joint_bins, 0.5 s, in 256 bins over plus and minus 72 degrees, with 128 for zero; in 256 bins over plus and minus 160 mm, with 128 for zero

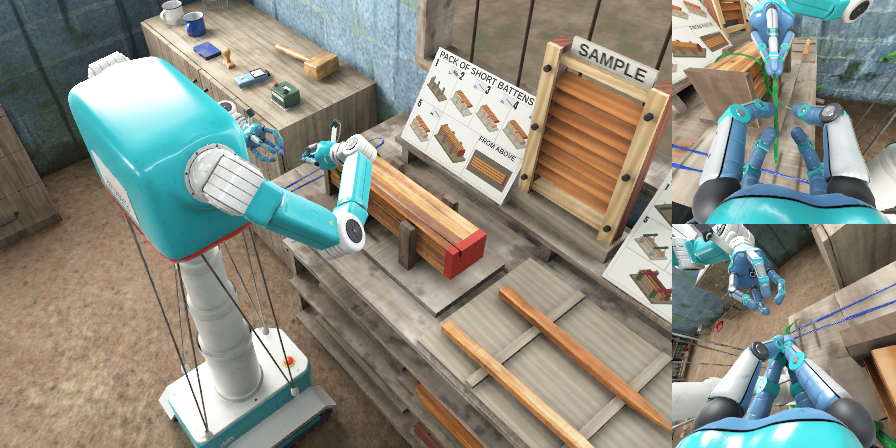R joints 35 18 -38 84 91 -70 111, 401 25 995, -23 84 -49, 16 -46 -87, 0, tips 0 -6 126, 5 0 127, 0 6 128, -5 0 127. L joints 6 43 -33 103 119 -43 47, 363 132 976, 20 -96 -21, -67 -29 68, 29, tips 0 21 123, 21 0 123, 0 -21 123, -21 0 123. Torso joints 592. Base. Camera -325 -1128 2093, 40 58 -71, 78 -62 -6

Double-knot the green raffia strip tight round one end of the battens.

123 134 130 141 121 135 129 0 128 128 128 128 128 128 128 128 128 128 128 128 125 135 129 134 127 129 132 62 128 129 128 128 128 128 128 128 128 127 128 128 128 128 128 128
